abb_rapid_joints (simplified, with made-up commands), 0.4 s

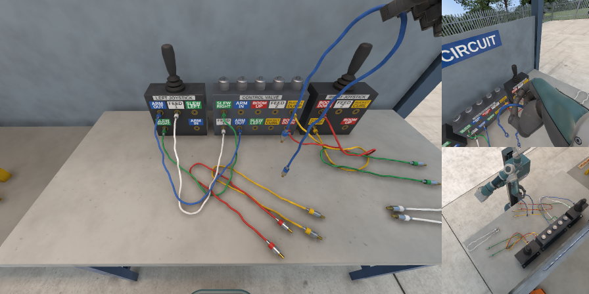R joints 135 67 -76 121 -97 106 -60, 434 -240 461, 58 38 -72, 54 -84 -2, 0, tips 19 36 106, 19 52 108, 6 45 63, -11 43 56, -22 42 51. Torso joints 658. Base. Head 0 47. Camera 132 -6 519, 68 0 -73, 0 -100 0
MoveAbsJ [134.9,67.0,-76.2,121.1,-96.8,106.4,-60.4], v10, fine, tool0;
g_MoveTo 0.0;
Set_thumb [18.7,36.5,106.0];
Set_index [19.5,52.1,107.9];
Set_middle [6.3,44.9,62.6];
Set_ring [-10.5,43.0,56.2];
Set_little [-22.0,41.9,51.1];
Set_torso [658.2];
Set_base [0.0,0.0,0.0];
Set_head [0.0,47.0];

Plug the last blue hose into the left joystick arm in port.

MoveAbsJ [135.0,66.7,-76.2,121.1,-96.7,106.5,-60.2], v10, fine, tool0;
Set_thumb [19.1,50.7,98.0];
Set_index [21.8,37.8,98.6];
Set_middle [6.3,44.7,63.2];
Set_ring [-10.7,43.3,56.1];
Set_little [-21.4,41.4,51.8];
Set_base [-0.1,0.3,0.0];
